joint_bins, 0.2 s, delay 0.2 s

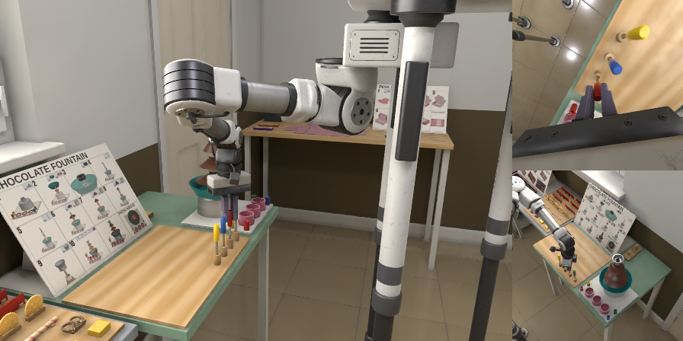R joints -49 102 115 138 100 67 139, 536 -66 102, -1 4 -100, 74 67 2, 13. Torso joints 674. Base. Camera 176 947 562, 26 -92 -29, -96 -27 0

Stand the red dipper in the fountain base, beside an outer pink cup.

125 134 118 130 117 130 131 1 128 128 128 128
